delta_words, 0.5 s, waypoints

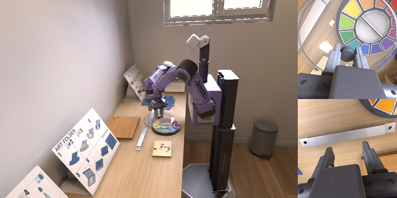R -23 724 1457, 0 100 0, -18 0 -98, 59. L 32 691 1244, -1 100 -1, 94 1 33, 29. Base. Camera 816, -2 41 91, 100 6 0

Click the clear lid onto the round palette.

R right 0 L right 51 down 52 away 53 tipaway 0 close 29 B500500500
